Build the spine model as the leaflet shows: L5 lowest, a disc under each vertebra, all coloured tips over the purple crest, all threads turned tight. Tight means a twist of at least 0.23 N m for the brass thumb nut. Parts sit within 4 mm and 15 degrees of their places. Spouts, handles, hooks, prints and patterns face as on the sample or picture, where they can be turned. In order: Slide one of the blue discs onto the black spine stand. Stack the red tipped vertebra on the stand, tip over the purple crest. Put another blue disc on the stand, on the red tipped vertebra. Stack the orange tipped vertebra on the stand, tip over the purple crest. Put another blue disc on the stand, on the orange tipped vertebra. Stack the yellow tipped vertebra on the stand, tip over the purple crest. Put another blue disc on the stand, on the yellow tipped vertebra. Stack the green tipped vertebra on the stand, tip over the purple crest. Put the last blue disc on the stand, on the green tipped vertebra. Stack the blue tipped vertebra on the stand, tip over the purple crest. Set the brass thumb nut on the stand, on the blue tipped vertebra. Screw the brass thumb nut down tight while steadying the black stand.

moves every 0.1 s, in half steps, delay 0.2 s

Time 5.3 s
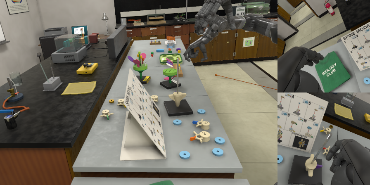C524 R571593540492596475405500531033t516514609i516580610m506544574r490540566l478539560e663547590 L559527432500600500598500518096t515512623i521394624m504394625r487393622l472396602e615525380

R513616479483534508500
R515616478484532509500
R515612481487532509500
R513612479487530509500
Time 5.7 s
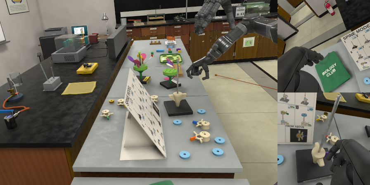C524 R573620535479592466416501554033t516514610i516580610m506544574r490540566l478539560e660549590 L559527433500600500598500518096t515512623i521394624m504394625r487393622l472396602e615525380

R515610478488528511500
R516604474490522510500
R515584475496516507500
R515560478498510504500
